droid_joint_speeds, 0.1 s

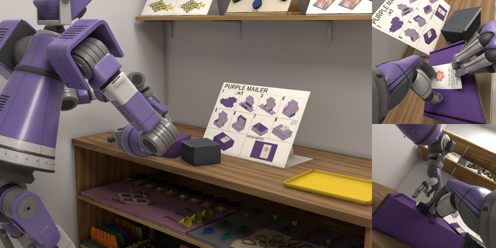R joints 55 28 -81 102 -61 -60 101, 519 25 88, 80 21 -56, 54 15 83, 0, tips 15 40 124, 24 51 125, 7 51 125, -10 43 56. L joints 71 20 -45 80 46 -77 -10, 583 71 86, -5 16 -99, -69 71 15, 55, tips 15 -12 125, 24 -81 126, 6 -82 125, -10 -40 66. Torso joints 467. Base. Camera -907 -1416 524, 73 65 -19, 66 -75 0

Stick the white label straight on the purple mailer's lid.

[0.00, 0.00, 0.00, 0.00, 0.00, 0.00, 0.00, 1.00, 0.000, 0.000, 0.000, 0.000, 0.000, 0.000, 0.000, 0.000, 0.000, 0.000, 0.000, 0.000, 0.01, 0.01, 0.01, 0.04, 0.01, -0.04, 0.02, 0.43, 0.000, 0.000, 0.000, 0.000, 0.000, 0.000, 0.000, 0.000, 0.000, 0.000, 0.000, 0.000, -0.001, 0.000, 0.000, 0.00]
